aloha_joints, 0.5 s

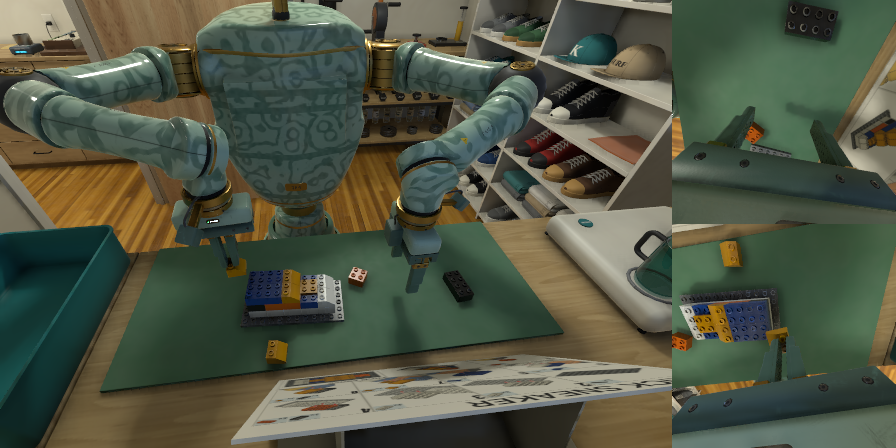R joints 106 31 -99 101 -116 101 32, 485 -119 964, -1 0 -100, 10 -99 0, 8. L joints 104 40 -103 98 121 -95 -2, 511 197 926, 0 -1 -100, 100 4 0, 78. Torso joints 292. Base. Camera 880 21 1366, -75 9 -65, 12 99 0
[1.812, 0.699, -1.796, 1.711, 2.115, -1.662, -0.031, 0.71, 1.853, 0.541, -1.724, 1.765, -2.023, 1.763, 0.560, 0.08, 0.292, 0.000, 0.000, 0.000]

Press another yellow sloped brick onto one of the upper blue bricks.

[1.740, 0.943, -1.772, 1.679, 2.052, -1.641, -0.244, 0.71, 1.818, 0.357, -1.690, 1.633, -2.047, 1.776, 0.770, 0.00, 0.292, 0.000, 0.000, 0.000]
